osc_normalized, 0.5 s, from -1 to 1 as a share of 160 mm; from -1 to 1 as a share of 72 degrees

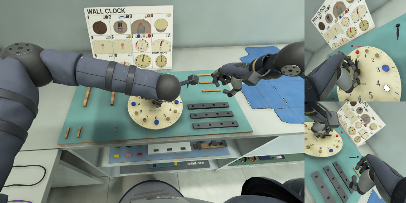R 424 -304 139, 0 0 -100, 93 36 0, 10, tips 18 29 107, 17 65 108, 6 44 74, -10 40 66, -22 39 59. L 460 -65 62, 0 0 -100, -96 -27 0, 2, tips 18 -34 106, 19 -57 108, 7 -45 63, -10 -43 56, -22 -41 51. Camera 123 -11 521, 59 -8 -80, -13 -99 0

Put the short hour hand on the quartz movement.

[0.000, 0.000, 0.000, 0.000, 0.000, 0.000, 0.80, 0.000, 0.000, 0.000, 0.000, 0.000, 0.000, 0.000, 0.000, 0.000, 0.000, 0.000, 0.000, 0.000, 0.000, 0.000, 0.004, 0.001, -0.037, -0.002, -0.001, 0.006, 1.00, 0.000, 0.000, 0.000, 0.000, 0.000, 0.000, 0.000, 0.000, 0.000, 0.000, 0.000, 0.000, 0.000, 0.000, 0.000]
